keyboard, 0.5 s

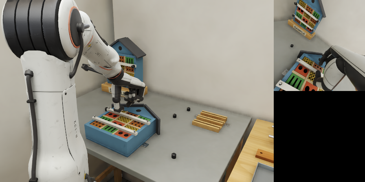R -53 460 887, 0 100 1, 58 -1 81, 12, tips 25 41 155, 25 87 157, 9 63 92, -14 60 82, -31 58 74. Base. Camera 1384, -1 39 92, 100 2 0

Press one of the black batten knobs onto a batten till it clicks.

> r22 z9 thumb 0 1 0 index -1 2 0 middle 0 0 8 ring 0 -1 8 little 0 -1 6
